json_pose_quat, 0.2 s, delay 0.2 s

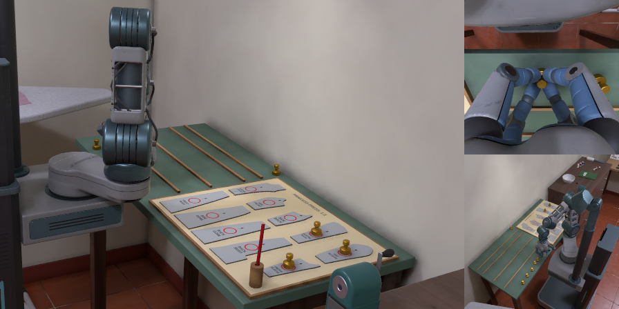R 256 81 22, 0 0 -100, 72 70 0, 12, tips 0 -15 158, 16 0 158, 0 16 158, -15 0 157. Base. Camera -473 -1566 770, 50 79 -35, 86 -51 7
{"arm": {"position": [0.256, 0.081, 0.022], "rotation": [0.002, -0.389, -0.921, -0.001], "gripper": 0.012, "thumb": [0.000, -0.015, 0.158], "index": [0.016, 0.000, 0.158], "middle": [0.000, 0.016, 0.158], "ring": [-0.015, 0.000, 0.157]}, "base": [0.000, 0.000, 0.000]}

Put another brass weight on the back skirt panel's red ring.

{"arm": {"position": [0.256, 0.080, 0.032], "gripper": 0.000, "thumb": [0.000, -0.005, 0.153], "index": [0.003, 0.000, 0.151], "middle": [0.000, 0.000, 0.150], "ring": [-0.001, 0.000, 0.151]}}
